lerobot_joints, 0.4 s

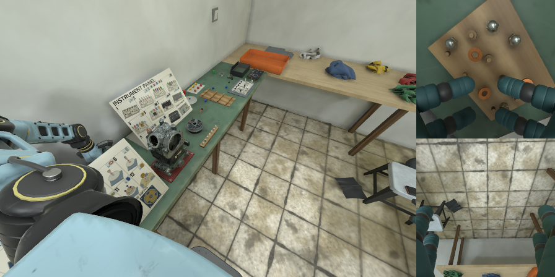R joints -13 92 31 128 90 -87 -51, 419 -340 1138, 34 0 -94, 0 100 0, 112, tips 19 -66 131, 19 66 131, -19 66 131, -19 -66 131. L joints 62 99 -116 70 125 -43 13, 200 675 824, 5 -3 -100, -50 -86 0, 20, tips 19 18 108, 19 -18 108, -19 -18 108, -19 17 108. Torso joints 768. Base. Head 31 49. Camera 118 42 1466, 56 34 -75, 52 -85 0
{"right_j1.pos": -13.4, "right_j2.pos": 91.5, "right_j3.pos": 30.9, "right_j4.pos": 128.0, "right_j5.pos": 89.7, "right_j6.pos": -87.2, "right_j7.pos": -51.0, "right_grip.pos": 100, "right_thumb_x.pos": 18.6, "right_thumb_y.pos": -66.0, "right_thumb_z.pos": 131.1, "right_index_x.pos": 18.6, "right_index_y.pos": 66.0, "right_index_z.pos": 131.1, "right_middle_x.pos": -18.6, "right_middle_y.pos": 66.0, "right_middle_z.pos": 131.1, "right_ring_x.pos": -18.6, "right_ring_y.pos": -66.0, "right_ring_z.pos": 131.1, "left_j1.pos": 62.0, "left_j2.pos": 99.5, "left_j3.pos": -115.7, "left_j4.pos": 70.0, "left_j5.pos": 124.6, "left_j6.pos": -42.6, "left_j7.pos": 12.6, "left_grip.pos": 18, "left_thumb_x.pos": 18.6, "left_thumb_y.pos": 18.3, "left_thumb_z.pos": 108.1, "left_index_x.pos": 18.6, "left_index_y.pos": -17.5, "left_index_z.pos": 107.6, "left_middle_x.pos": -18.6, "left_middle_y.pos": -17.8, "left_middle_z.pos": 107.8, "left_ring_x.pos": -18.6, "left_ring_y.pos": 17.5, "left_ring_z.pos": 107.7, "t1.pos": 768.3, "forward.pos": 0.0, "left.pos": 0.0, "turn_left.pos": 0.0, "pan.pos": 31.4, "tilt.pos": 48.7}

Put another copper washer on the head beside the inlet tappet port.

{"right_j1.pos": -13.4, "right_j2.pos": 91.6, "right_j3.pos": 30.9, "right_j4.pos": 128.0, "right_j5.pos": 89.7, "right_j6.pos": -87.2, "right_j7.pos": -51.0, "right_grip.pos": 100, "right_thumb_x.pos": 18.6, "right_thumb_y.pos": -65.8, "right_thumb_z.pos": 131.2, "right_index_x.pos": 18.6, "right_index_y.pos": 65.7, "right_index_z.pos": 131.2, "right_middle_x.pos": -18.6, "right_middle_y.pos": 65.7, "right_middle_z.pos": 131.2, "right_ring_x.pos": -18.6, "right_ring_y.pos": -65.7, "right_ring_z.pos": 131.2, "left_j1.pos": 61.9, "left_j2.pos": 97.2, "left_j3.pos": -118.4, "left_j4.pos": 66.9, "left_j5.pos": 129.1, "left_j6.pos": -41.4, "left_j7.pos": 10.3, "left_grip.pos": 19, "left_thumb_x.pos": 18.6, "left_thumb_y.pos": 18.3, "left_thumb_z.pos": 109.1, "left_index_x.pos": 18.6, "left_index_y.pos": -18.7, "left_index_z.pos": 108.4, "left_middle_x.pos": -18.6, "left_middle_y.pos": -19.0, "left_middle_z.pos": 108.6, "left_ring_x.pos": -18.6, "left_ring_y.pos": 18.6, "left_ring_z.pos": 108.5, "t1.pos": 768.3, "forward.pos": 0.0, "left.pos": 0.0, "turn_left.pos": 0.0, "pan.pos": 31.4, "tilt.pos": 48.7}
